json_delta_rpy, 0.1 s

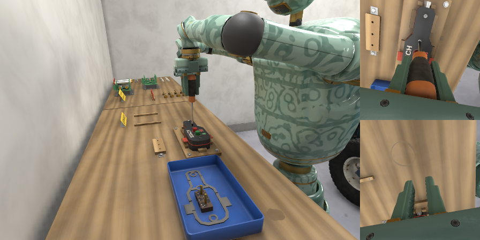R 395 -318 148, -1 0 -100, -100 -1 1, 18. L 432 -73 196, 0 0 -100, -100 0 0, 29. Base. Camera 619 662 375, -17 -92 -35, -98 20 -5

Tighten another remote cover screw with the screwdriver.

{"left": {"position": {"x": -0.4, "y": -0.6, "z": 0.0}, "rotation": {"roll": -0.1, "pitch": 0.5, "yaw": -6.9}, "grip": 0.00}}
